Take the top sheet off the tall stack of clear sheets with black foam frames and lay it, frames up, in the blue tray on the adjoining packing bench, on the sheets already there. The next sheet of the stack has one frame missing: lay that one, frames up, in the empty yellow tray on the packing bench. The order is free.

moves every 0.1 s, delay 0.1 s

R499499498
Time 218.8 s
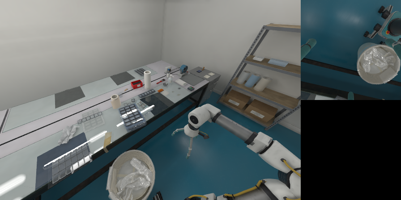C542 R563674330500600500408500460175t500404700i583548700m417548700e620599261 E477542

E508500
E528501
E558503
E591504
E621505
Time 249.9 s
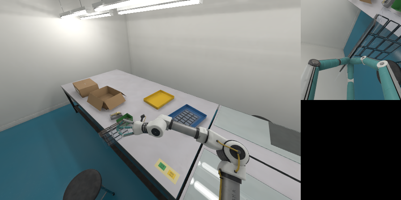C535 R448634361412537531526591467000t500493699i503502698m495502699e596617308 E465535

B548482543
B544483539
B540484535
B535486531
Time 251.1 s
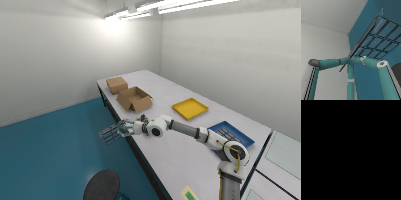C535 R449634361412536531526591467000t500493699i503502698m495502699e597617309 E465535

hold
hold
hold
hold
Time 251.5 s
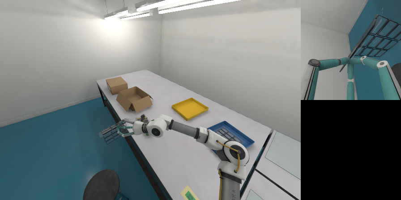C535 R449634361412536531526591467000t500493699i503502698m495502699e597617309 E465535

E498500
E485500
E467500
E456500
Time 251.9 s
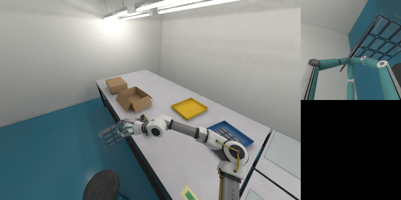C535 R447634361412536530526591467000t500493699i503502698m495502699e596617310 E464535

E464500
hold
hold
Ri486491492m516491492
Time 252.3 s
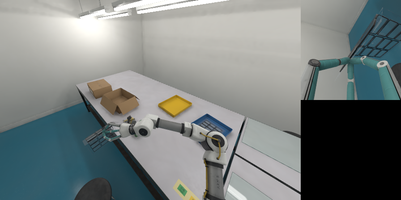C535 R428634351408536516531591471000t500493699i503502698m495502699e582617324 E456535

hold
Ri487491493m515491492
hold
hold
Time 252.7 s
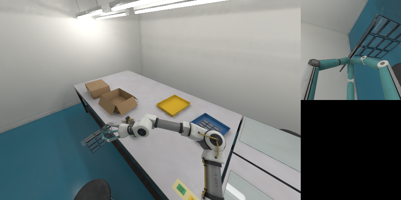C535 R427634350408536515531591472000t500492699i503502698m495502698e581617324 E455535

hold
R503499500500501500500
R507499503500502500500
R512499507500503500500i486492493
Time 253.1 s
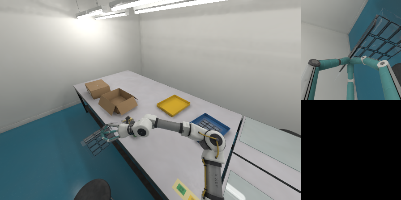C535 R427634350408536515531591472000t500492699i503501698m495502698e581617324 E455535

R517498511501505500500m516492493
R523499516500507500500
R530498521500509500500
R537498526500510500500i485491493
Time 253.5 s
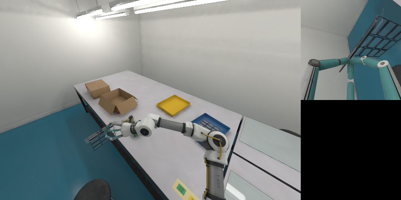C535 R432634354409536520530591470000t500493699i503502698m495502698e585617323 E455535

R542498531500512500500
R547499535500513500500
R550499538500515500500e531513491
R552499540500516500500
